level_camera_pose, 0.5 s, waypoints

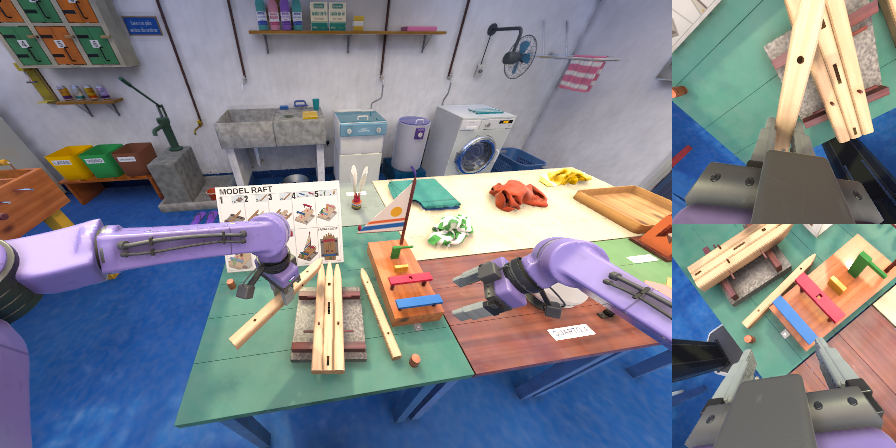R 296 471 300, -50 85 20, 38 0 92, 85. L -132 498 324, 0 100 1, 79 1 -61, 25. Base. Head -2 39. Camera 655, 0 63 77, 100 0 0
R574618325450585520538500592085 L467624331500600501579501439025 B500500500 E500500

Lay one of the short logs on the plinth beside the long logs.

R574618325450584520538500592085 L473643332500600501600500500001
